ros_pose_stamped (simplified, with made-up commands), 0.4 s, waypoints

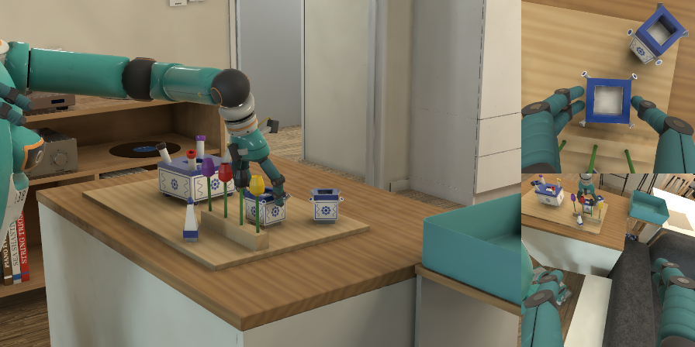R 155 -406 334, 69 31 -66, 56 -79 22, 126, tips 0 -75 146, 12 74 147, -12 74 147. L 605 2 74, 29 17 -94, 49 -87 0, 66, tips 0 41 145, 12 -42 146, -12 -42 146. Base. Camera 292 -1537 537, 19 95 -26, 98 -20 -2
right_pose: {position: {x: 0.1547, y: -0.4056, z: 0.3337}, orientation: {x: -0.853, y: -0.319, z: -0.413, w: 0.024}}
right_gripper: {position: 0.1261}
right_thumb: {thumb_x: 0.0000, thumb_y: -0.0749, thumb_z: 0.1456}
right_index: {index_x: 0.0115, index_y: 0.0736, index_z: 0.1467}
right_middle: {middle_x: -0.0115, middle_y: 0.0736, middle_z: 0.1467}
left_pose: {position: {x: 0.6047, y: 0.0023, z: 0.0745}, orientation: {x: -0.953, y: -0.251, z: -0.164, w: 0.044}}
left_gripper: {position: 0.0659}
left_thumb: {thumb_x: 0.0000, thumb_y: 0.0414, thumb_z: 0.1455}
left_index: {index_x: 0.0115, index_y: -0.0417, index_z: 0.1464}
left_middle: {middle_x: -0.0115, middle_y: -0.0417, middle_z: 0.1464}
base: {forward: 0.0000, left: 0.0000, turn_left: 0.000}

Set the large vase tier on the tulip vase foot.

left_pose: {position: {x: 0.6050, y: 0.0023, z: 0.0719}, orientation: {x: -0.953, y: -0.251, z: -0.164, w: 0.044}}
left_gripper: {position: 0.0597}
left_thumb: {thumb_x: 0.0000, thumb_y: 0.0392, thumb_z: 0.1454}
left_index: {index_x: 0.0115, index_y: -0.0374, index_z: 0.1464}
left_middle: {middle_x: -0.0115, middle_y: -0.0374, middle_z: 0.1464}
base: {forward: -0.0002, left: 0.0001, turn_left: 0.000}
